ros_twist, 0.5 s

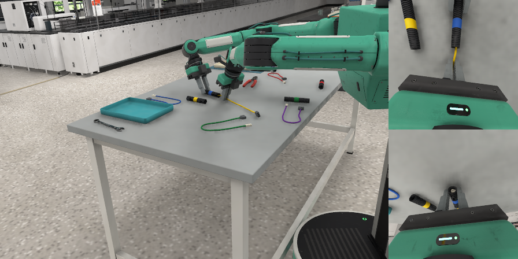R 655 -361 20, -32 33 -89, -73 -68 0, 20. L 568 -265 16, 25 -34 -91, -79 -61 1, 4. Base. Camera 594 1148 466, 8 -92 -39, -100 -6 -6

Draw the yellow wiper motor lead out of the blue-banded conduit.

right_twist: {linear: {x: 0.000, y: 0.000, z: 0.000}, angular: {x: 0.00, y: 0.00, z: 0.00}}
right_gripper: {position: 0.000}
left_twist: {linear: {x: -0.025, y: 0.028, z: 0.001}, angular: {x: -0.05, y: -0.04, z: 0.02}}
left_gripper: {position: 0.000}
cmd_vel: {linear: {x: 0.000, y: 0.000}, angular: {z: 0.000}}
